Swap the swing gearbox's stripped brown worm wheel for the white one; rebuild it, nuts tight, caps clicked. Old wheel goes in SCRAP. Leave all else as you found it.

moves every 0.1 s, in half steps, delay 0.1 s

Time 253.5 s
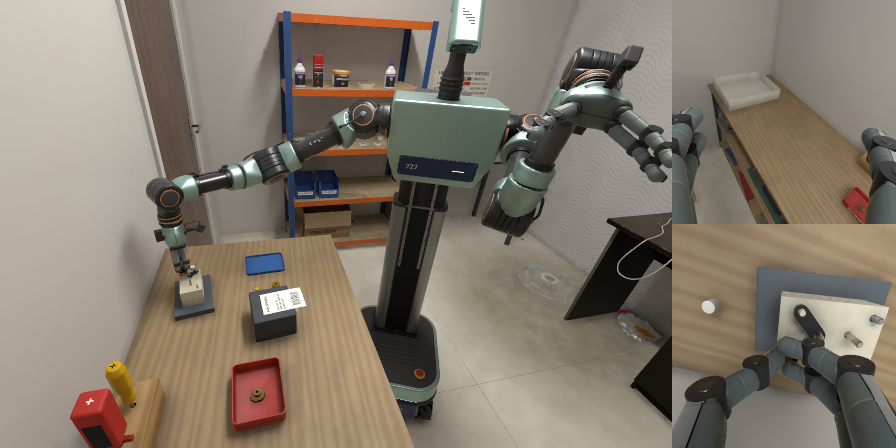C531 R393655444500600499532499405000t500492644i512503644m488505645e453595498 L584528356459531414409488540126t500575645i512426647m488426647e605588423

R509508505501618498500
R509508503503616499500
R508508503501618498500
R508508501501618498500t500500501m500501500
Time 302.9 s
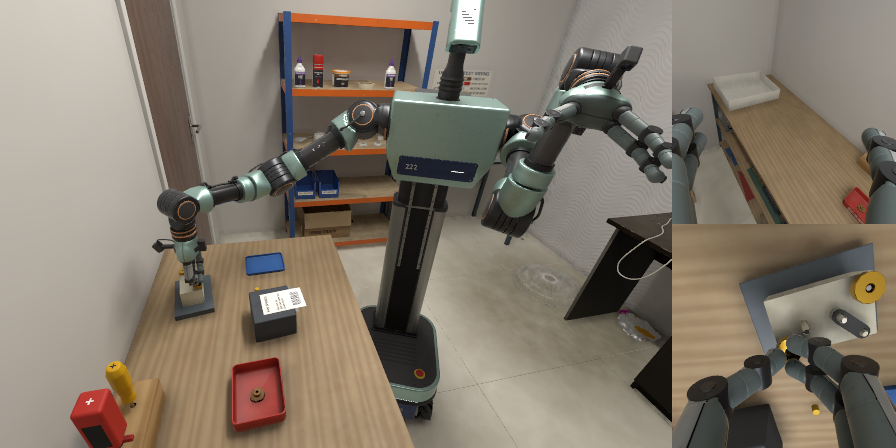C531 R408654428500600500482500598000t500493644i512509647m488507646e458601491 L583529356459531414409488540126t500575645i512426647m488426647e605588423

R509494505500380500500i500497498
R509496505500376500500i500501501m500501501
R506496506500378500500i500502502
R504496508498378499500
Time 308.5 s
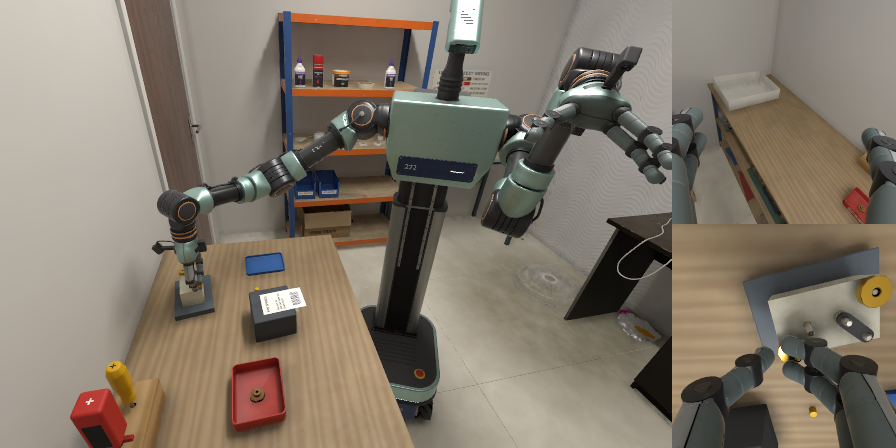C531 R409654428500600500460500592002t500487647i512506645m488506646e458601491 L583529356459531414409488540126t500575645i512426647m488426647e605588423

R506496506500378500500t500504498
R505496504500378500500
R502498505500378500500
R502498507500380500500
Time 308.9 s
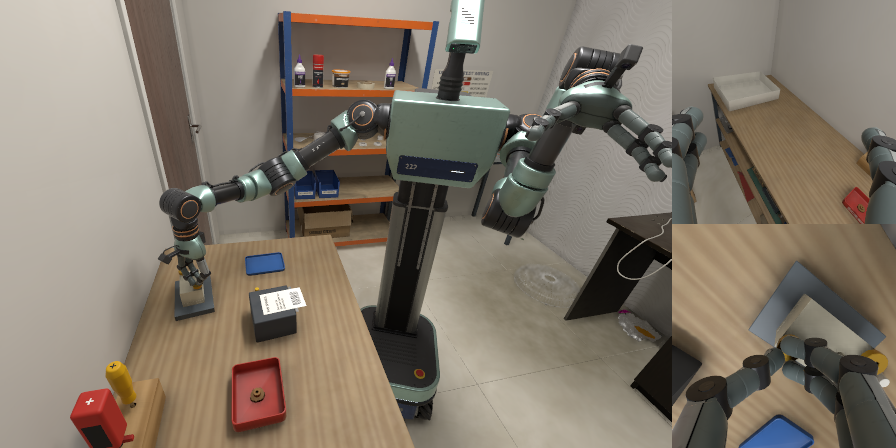C531 R410654429500600500404500527000t500492645i512506645m488506646e458601492 L583528356459531414409488540126t500575645i512426647m488426647e605588423

R504496508500380500500
R502496507500382500500
R500498506500386500500
R500498506500386500500
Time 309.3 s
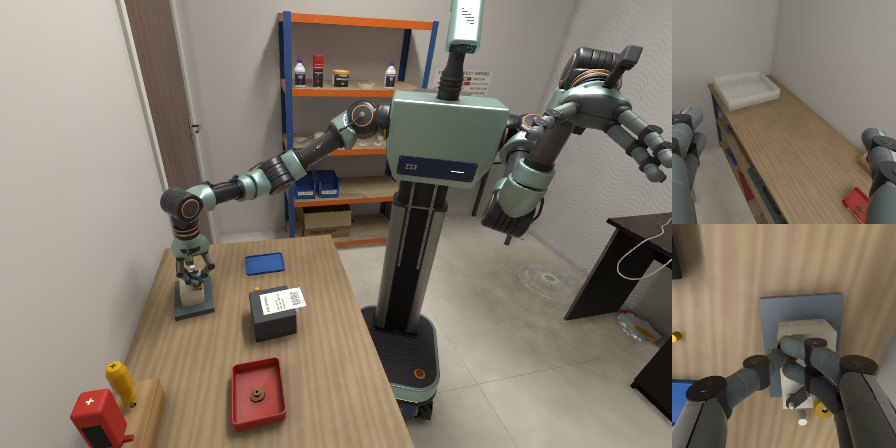C531 R409654430500600500416500445000t500492645i512506645m488506646e457601493 L583528356459531414409488540126t500575645i512426647m488426647e605588423

R500498506500384500500
R499496504500384500500
R499496502500386500500
R497496501500382500500
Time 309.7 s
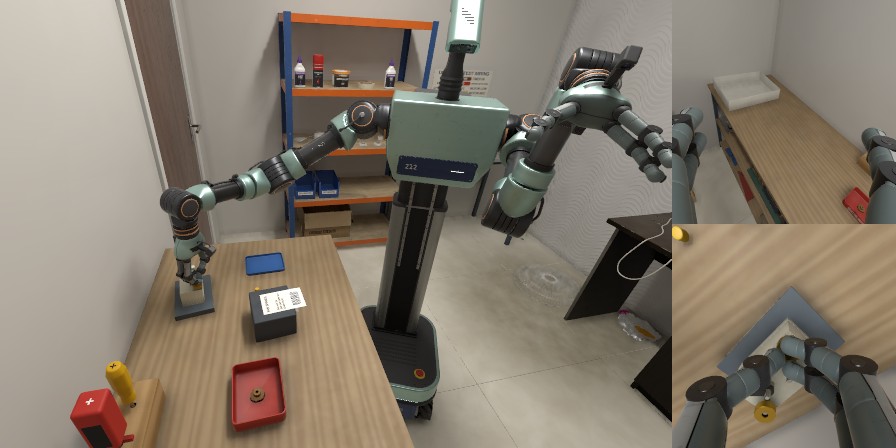C531 R409654430500600500485500401000t500492645i512506645m488506646e457601494 L583528356459531414409488540126t500575645i512426647m488426647e605588423

R497498501500384500500
R498498499500384500500
R500498500500386500500
R501496498500386500500
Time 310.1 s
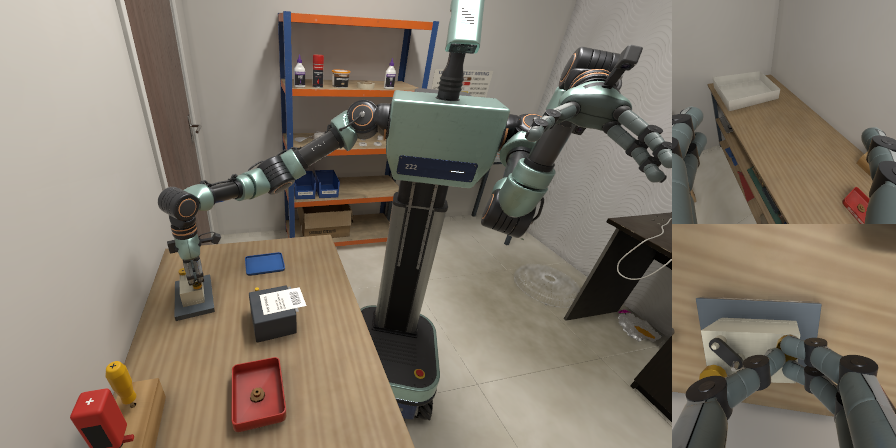C531 R408654430500600500563500422000t500492645i512506645m488506646e457600493 L583528356459531414409488540126t500575645i512426647m488426647e605588423

R501496498500384500500
R501496498500384500500
R503498499499384502500
R503498497499382502500
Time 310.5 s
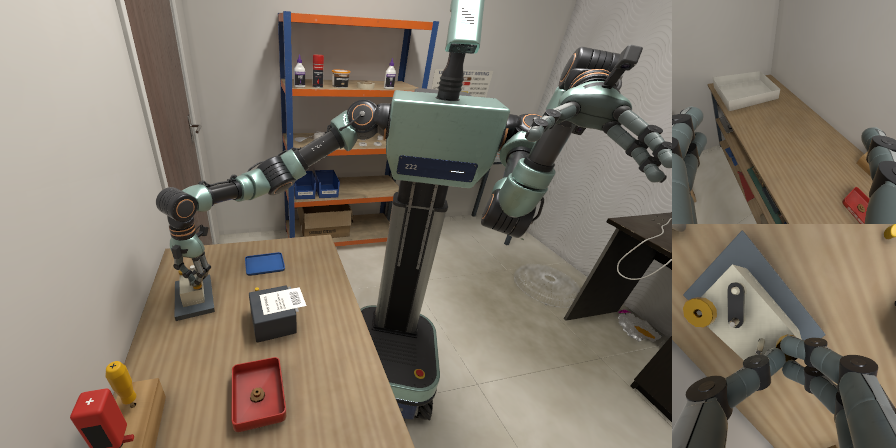C531 R407654429500600500600500494000t500492645i512506645m488506646e457600491 L583528356459531414409488540126t500575645i512426647m488426647e605588423

R505498498500386500500
R504498499500428500500
R504498501500472500500
hold
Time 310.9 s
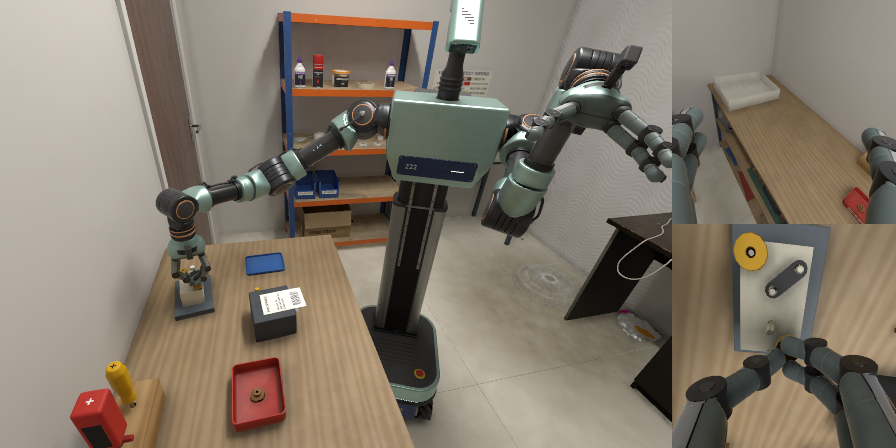C531 R408654428500600500583500555000t500492645i512506645m488506646e458600490 L583528356459531414409488540126t500575645i512426647m488426647e605588423

R501496503
hold
R503498503499504502500
R502504505499544502500
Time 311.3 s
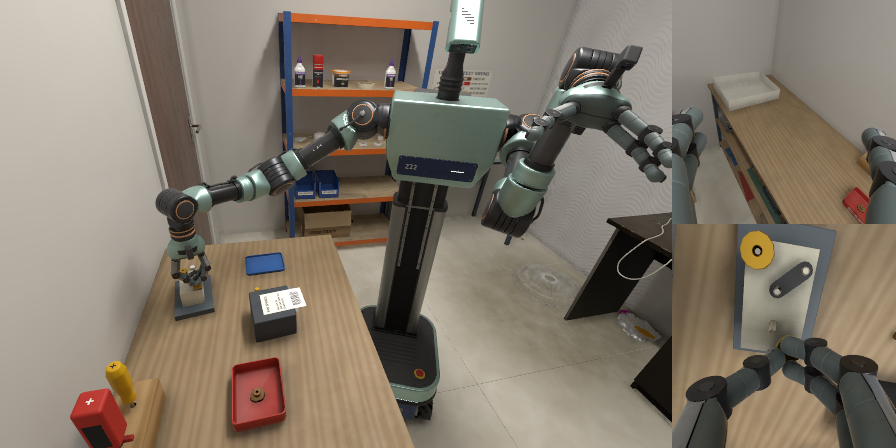C531 R407655429500600500584500555000t500492645i512506645m488506646e458601491 L583528356459531414409488540126t500575645i512426647m488426647e605588423

R500512506500590500500
R501510509500612500500
R502508507500616500500
R502508507500616500500t500501500i500502501m500500501
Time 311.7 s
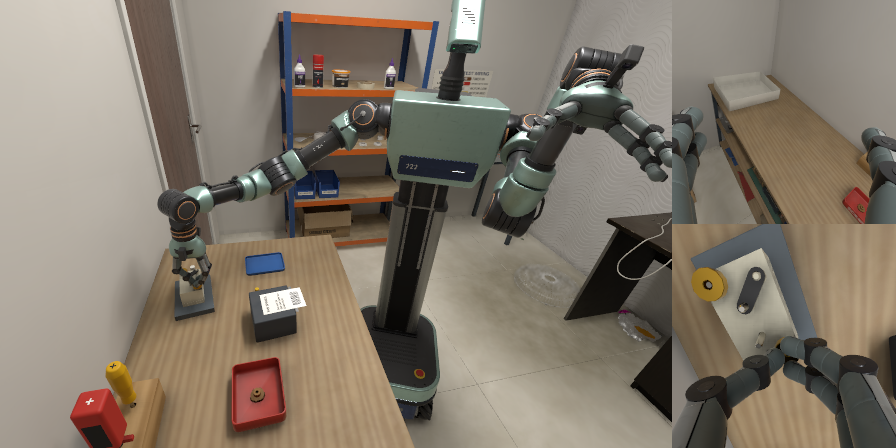C531 R408655429500600500599500486000t500492645i512505645m488507645e458601491 L584528357459530414409488540126t500575645i512426647m488426647e605588423

R501508509500616500500t500502499
R501502509501614498500m500499501
R502494507501616498500t500503499i500502502m500498501
R502492505503588499500t500504499i500501501m500496500
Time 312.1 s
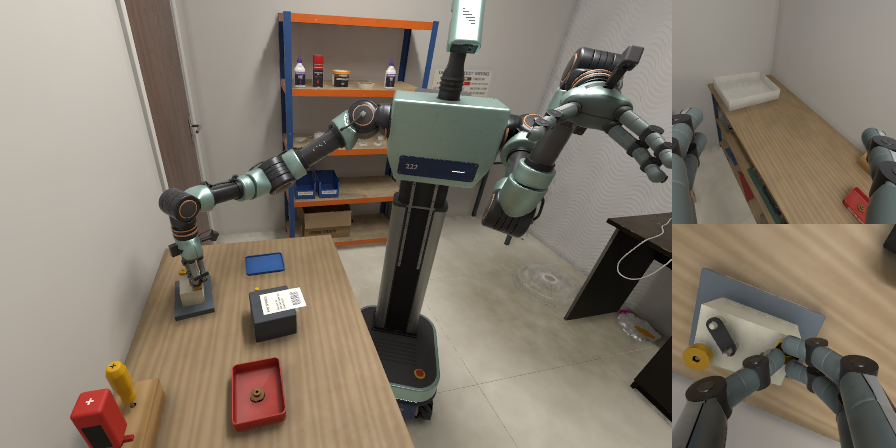C531 R408655430500600500557500418000t500493644i512507646m488507646e457601493 L584529356459531414409488540126t500575645i512426647m488426647e605588423

R505492504500542500500t500501500i500499500m500496499
Rt500499501i500499499m500499499
R505494504i500499499m500501499
R503496503500500500500t500499500i500499499
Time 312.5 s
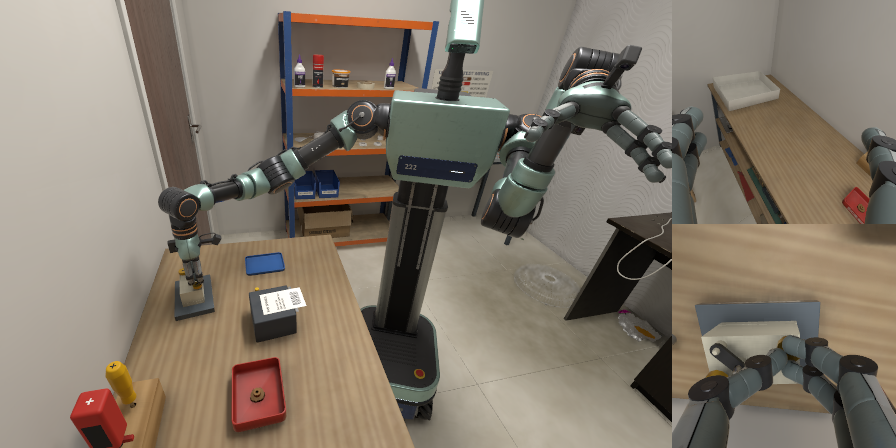C531 R408654431500600500540500408000t500493645i512507646m488505646e457601494 L583528356459531414409488540126t500575645i512426647m488426647e605588423

hold
Rt500493501i500506501m500507501
Rt500485501i500515501m500515501
Rt500486501m500514501
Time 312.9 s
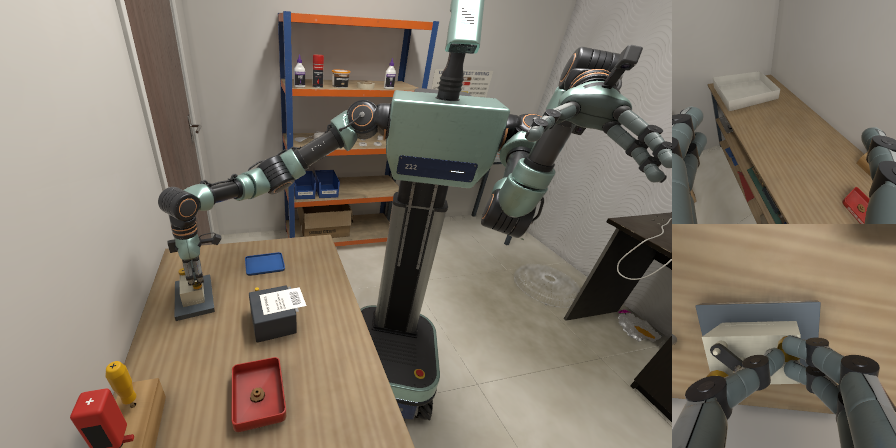C531 R408654431500600500540500408008t500487646i512511646m488512646e457601494 L583528356459531414409488540126t500575645i512426647m488426647e605588423

hold
Rt500496500i500505500
Ri500502500m500502500
hold
hold
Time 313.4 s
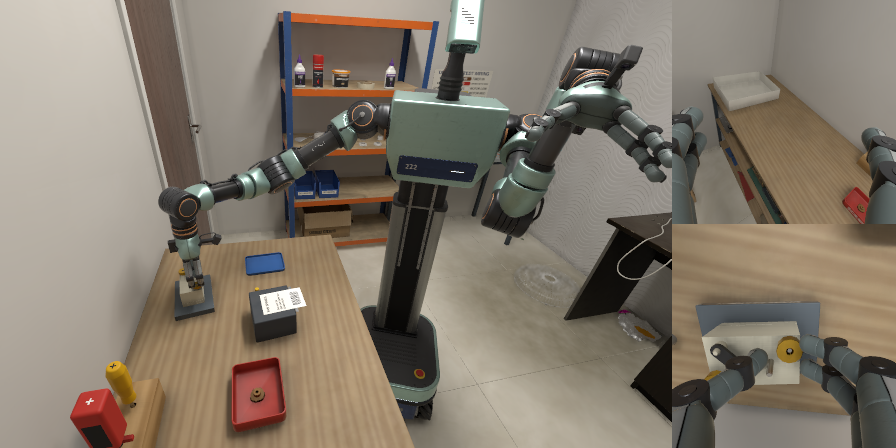C531 R408654431500600500540500408027t500478646i512521646m488521647e457601494 L583528356459531414409488540126t500575645i512426647m488426647e605588423

R503510497
R504522495
R506518496
hold
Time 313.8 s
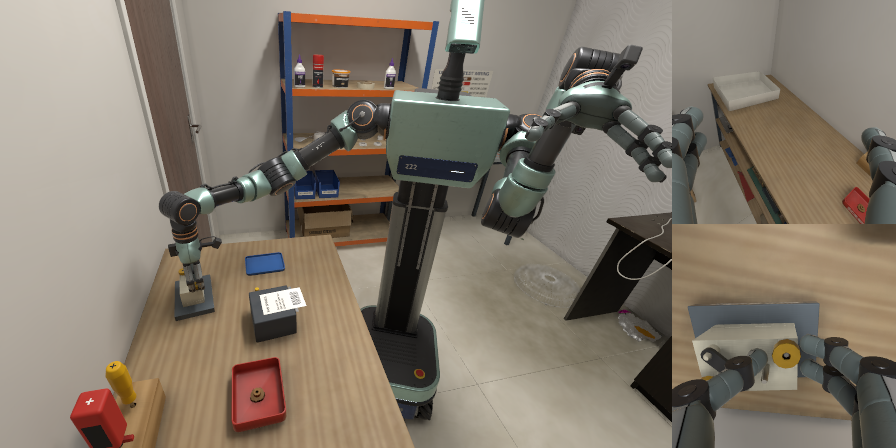C531 R408658430500600500540500408027t500478646i512521646m488521647e458602492 L583528356459531414409488540126t500575645i512426647m488426647e605588423

hold
hold
hold
R501498503
Rt500506500i500495500m500495500
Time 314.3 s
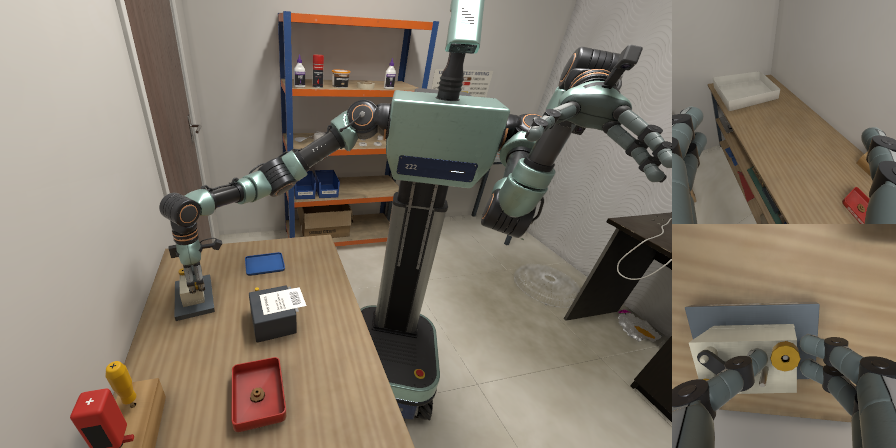C531 R408658430500600500540500408027t500478646i512521646m488521647e458602492 L583528356459531414409488540126t500575645i512426647m488426647e605588423

hold
R504496501t500506500m500495500
Ri500495500m500495500
Rt500500499i500499500m500495500
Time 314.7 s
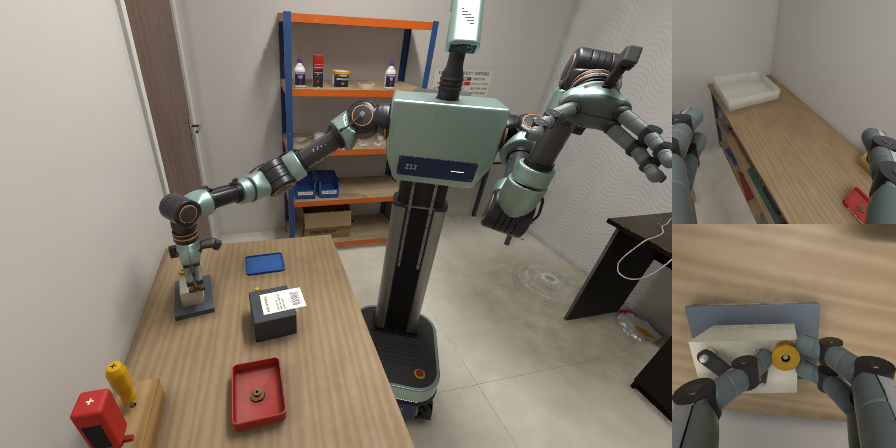C531 R408658430500600500540500408018t500482646i512517647m488516647e458602492 L583528356459531414409488540126t500575645i512426647m488426647e605588423

Rt500500499i500501500m500495500
Rt500512495i500493497m500494497
Rt500522491i500485494m500488494
Rt500519492i500487495m500490495
Rt500518492m500488495
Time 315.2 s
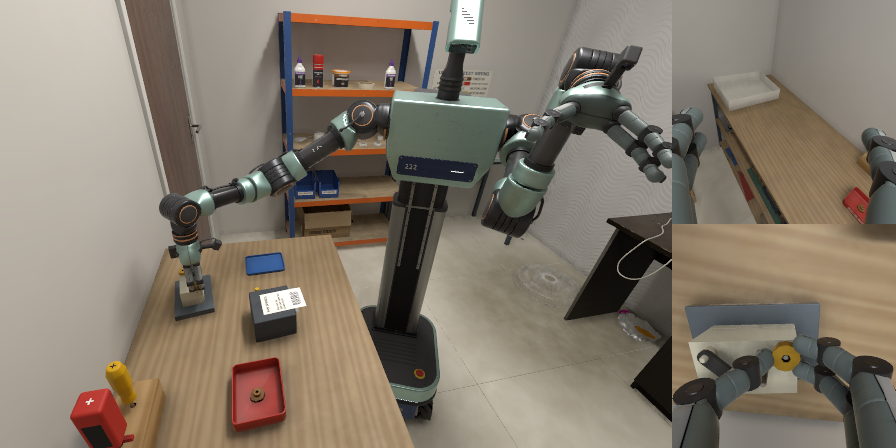C531 R408658430500600500540500408014t500484645i512515646m488514646e458602492 L583528356459531414409488540126t500575645i512426647m488426647e605588423

Rt500519492i500487495m500487495
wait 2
R504496501500518500500t500522489i500483493m500484493
R504496501500534500500t500524487i500482492m500482492
R504496501500540500500t500525487i500481492m500481492
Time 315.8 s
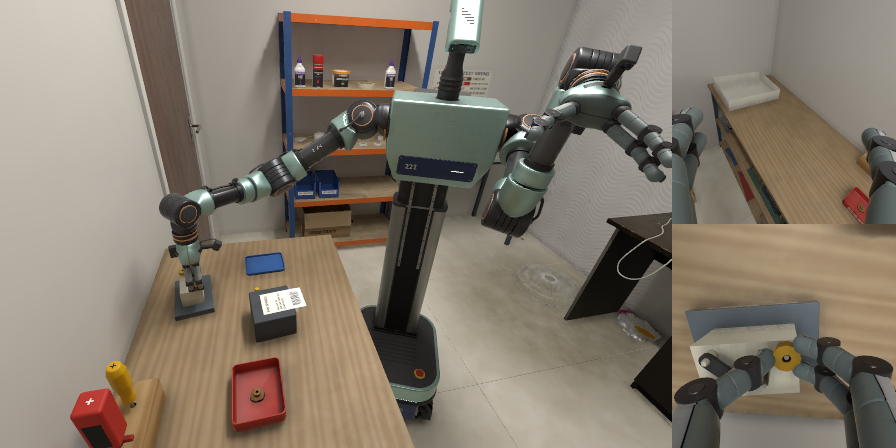C531 R408658430500600500529500404013t500485645i512515646m488514646e458602492 L583528356459531414409488540126t500575645i512426647m488426647e605588423

R504496501500540500500
R504496499499542502500
R504496499499540502500
R504496501500532500500
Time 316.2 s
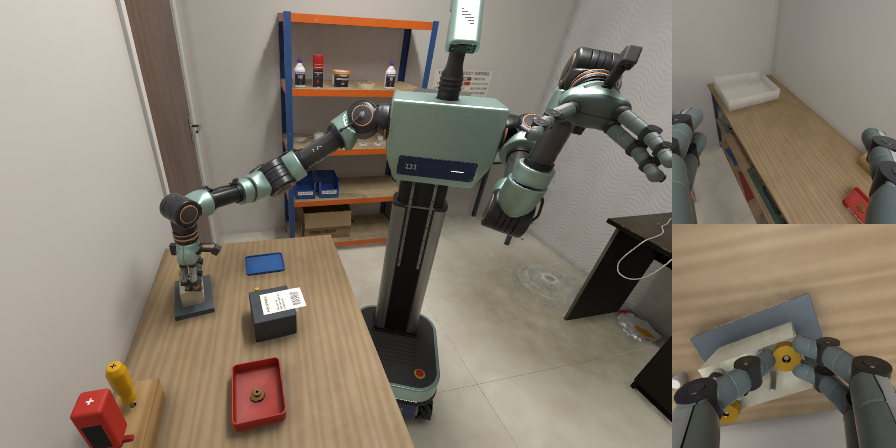C531 R408658430500600500501500400013t500485645i512515646m488514646e458602492 L583528357459531414409488540126t500575645i512426647m488426647e605588423

R502496501500522500500
R503496499500516500500
R504496501500514500500
R504496501500514500500
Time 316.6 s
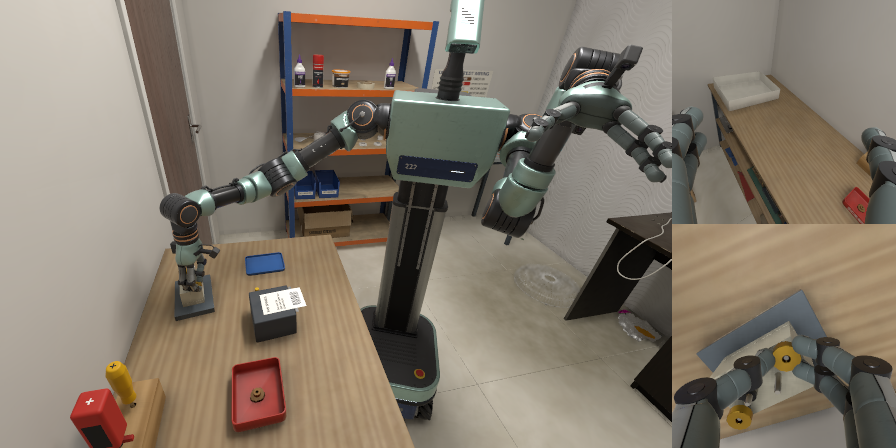C531 R408658430500600500488500401013t500485645i512515646m488514646e458602492 L583528356459531414409488540126t500575645i512426647m488426647e605588423

R502496501500514500500
R503496499499514502500
R504496501500498500500
hold
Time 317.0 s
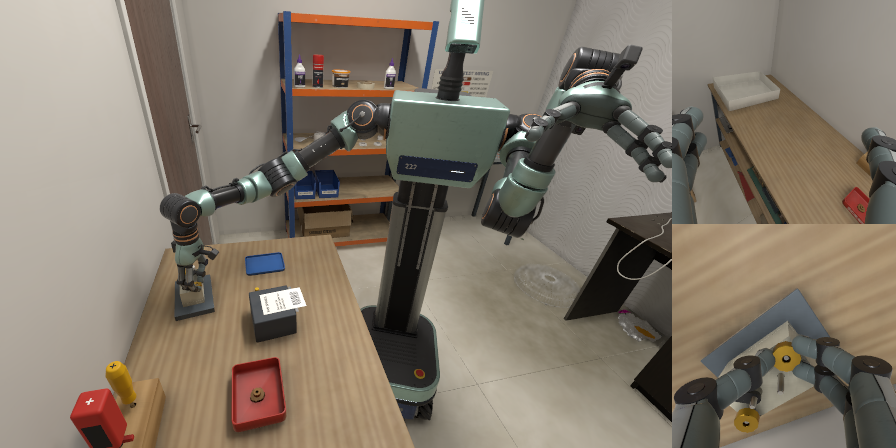C531 R408658430500600500482500402013t500485645i512515646m488514646e458602492 L583528357459531414409488540126t500575645i512426647m488426647e605588423

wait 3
Rt500522490i500484494m500483493
Rt500509497i500493498m500493498
Rt500499500i500501500m500501500
Rt500498500i500502500m500502500
Rt500498500i500503500m500503500
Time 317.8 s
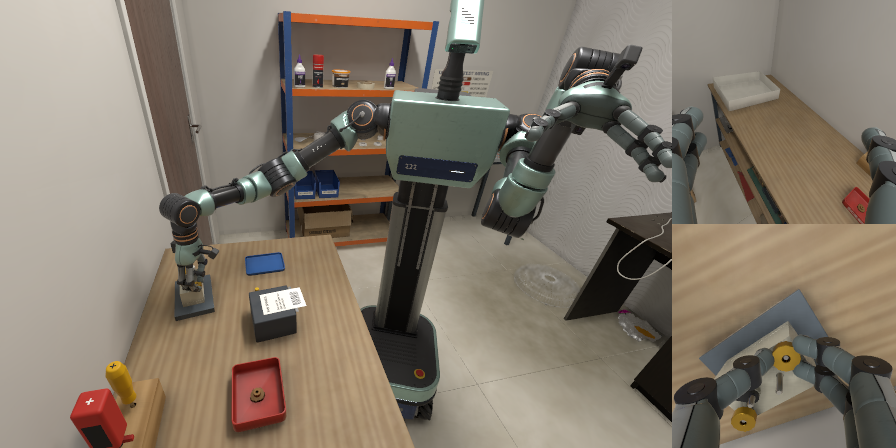C531 R408658430500600500484501401016t500483646i512516646m488515647e458602492 L583528356459531414409488540126t500575645i512426647m488426647e605588423

Rt500497500i500504500m500504500
Rt500496499i500505500m500505500
Ri500503500
Rt500498500
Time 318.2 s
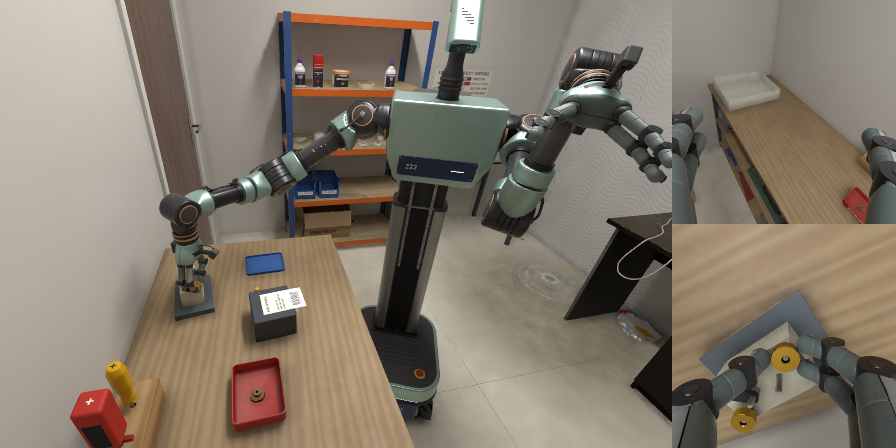C531 R408658430501600501484501401024t500479645i512520646m488520647e458602492 L583528356459531414409488540126t500575645i512426647m488426647e605588423

hold
hold
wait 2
R503480503
R503458503
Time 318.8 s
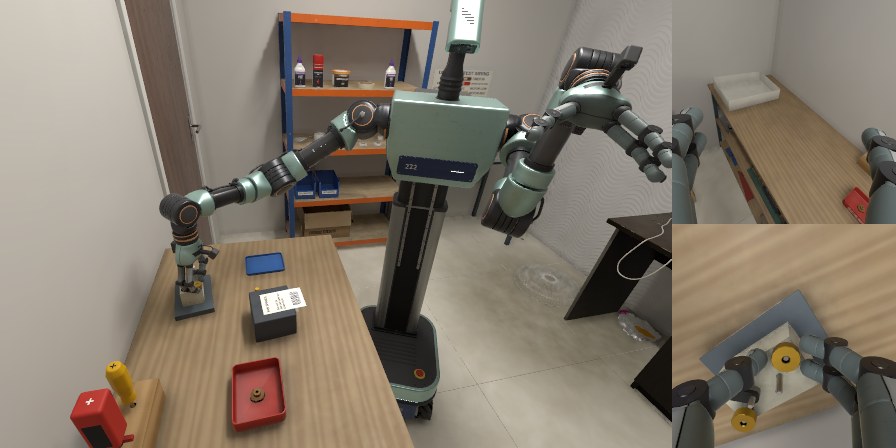C531 R409657430501600501484501401027t500477646i512521646m488521647e458602492 L583528356459531414409488540126t500575645i512426647m488426647e605588423

R512456508
R527470514497498501500
R552494527497490501500
R572512536496484501500
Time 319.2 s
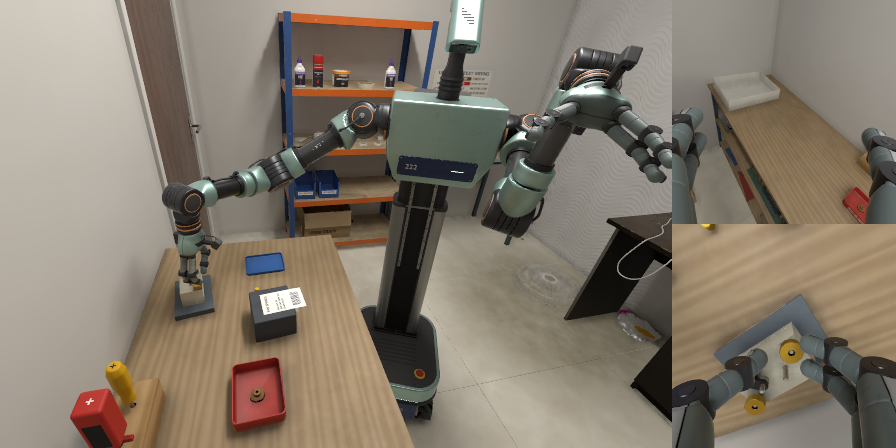C531 R414651432499600500487499401027t500477646i512521646m488521647e455601500 L583528356459531414409488540126t500575645i512426647m488426647e605588423

R586524544494480498500
R590528545494480498500
R591532543494480498500
R589534542494480500500
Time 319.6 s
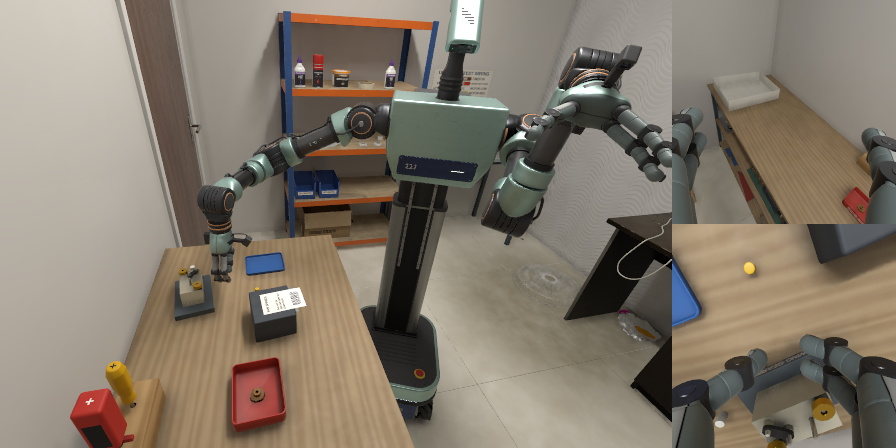C531 R432658441499600496501496400027t500478646i512521646m488521647e451593520 L583528357459531414409488540126t500575645i512426647m488426647e605588423

R576534536494484498500
R562538529496486499500
R540540519
R523542513
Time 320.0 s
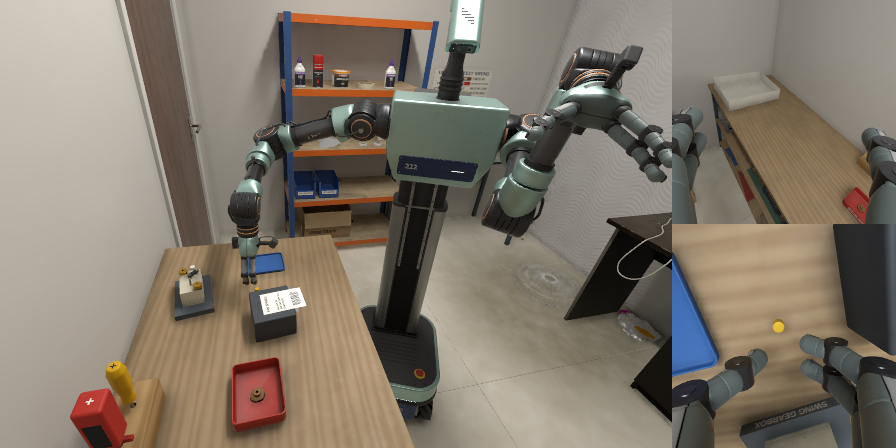C531 R444666446500600493511493401027t500478646i512521646m488521647e450587527 L584528356459531414409488540126t500575645i512426647m488426647e605588423

R511528506
hold
hold
hold
